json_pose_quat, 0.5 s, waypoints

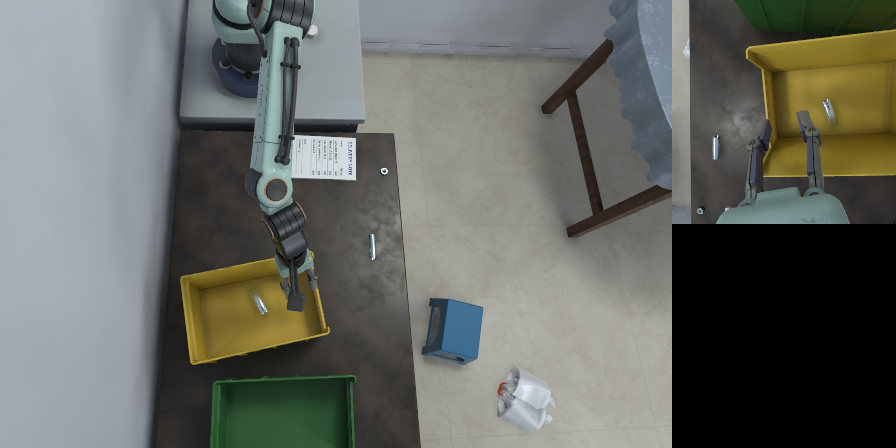R 536 105 134, 31 11 -94, 35 -94 0, 32. Camera 654 98 878, -30 10 -95, 4 100 9
{"arm": {"position": [0.536, 0.105, 0.134], "rotation": [0.029, -0.970, -0.176, -0.164], "gripper": 0.032}}

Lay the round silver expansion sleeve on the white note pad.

{"arm": {"position": [0.450, 0.232, 0.141], "rotation": [0.015, -0.944, -0.042, -0.328], "gripper": 0.035}}
